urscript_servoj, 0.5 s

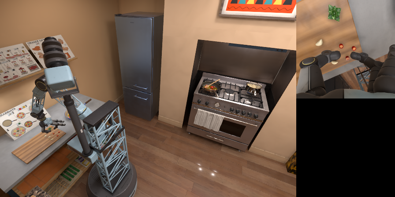R joints -24 31 -5 117 -8 38 138, 584 149 73, -6 -16 -99, -38 -91 17, 26, tips 0 -26 157, 30 125 157, 0 24 160, -30 125 157. Torso joints 489. Base. Camera -882 619 1288, 41 -71 -57, -87 -50 0
servoj([-0.4157, 0.5411, -0.0900, 2.0458, -0.1317, 0.6700, 2.4132])
rq_move(211)
set_thumb([0.000, -0.026, 0.157])
set_index([0.030, 0.125, 0.157])
set_middle([0.000, 0.024, 0.160])
set_ring([-0.030, 0.125, 0.157])
set_torso([0.489])
set_base([0.000, 0.000, 0.0000])

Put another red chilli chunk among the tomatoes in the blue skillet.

servoj([-0.4208, 0.5440, -0.0806, 2.0458, -0.1271, 0.6616, 2.4052])
rq_move(210)
set_base([0.000, 0.000, 0.0001])
